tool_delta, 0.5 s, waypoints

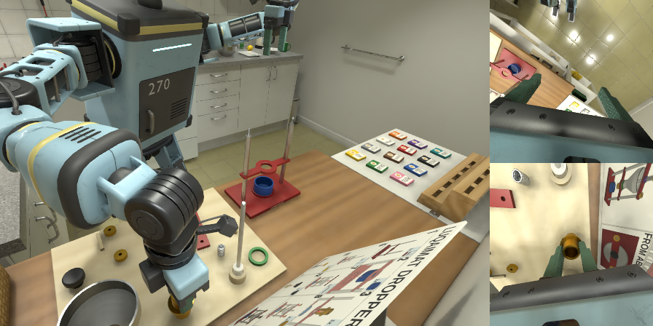R -82 423 220, -1 100 0, 66 1 -75, 30. L 106 139 889, 0 100 0, 49 0 87, 110. Base. Camera 488, 4 56 83, 100 -6 0

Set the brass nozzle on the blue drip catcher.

R527489418500500507492 L500500500 B500500500
